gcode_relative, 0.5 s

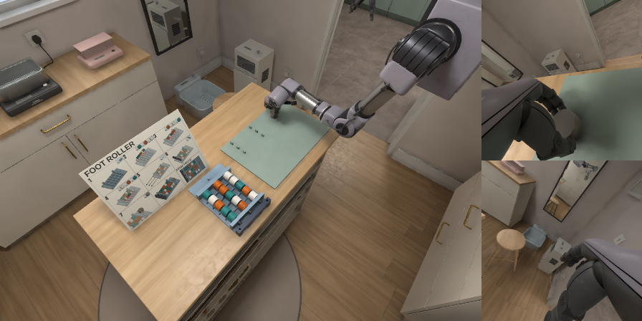R 487 -386 1201, 0 0 -100, 100 0 0, 96, tips 15 -12 123, 26 105 124, 5 106 125, -16 106 122, -40 102 103. L 511 188 878, 0 0 -100, -76 65 0, 42, tips 14 -18 124, 23 -75 125, 5 -75 125, -11 -40 61, -27 -38 56. Base. Camera -97 994 1837, 43 -40 -81, -68 -73 0

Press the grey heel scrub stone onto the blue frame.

T2 G91 G1 X-2.0 Y13.1 Z14.7 A0.0 B0.0 C3.9 S27.2
T2 M100 (ring) -0.1 -0.5 -3.1
T2 M100 (little) -0.1 -0.5 -2.2
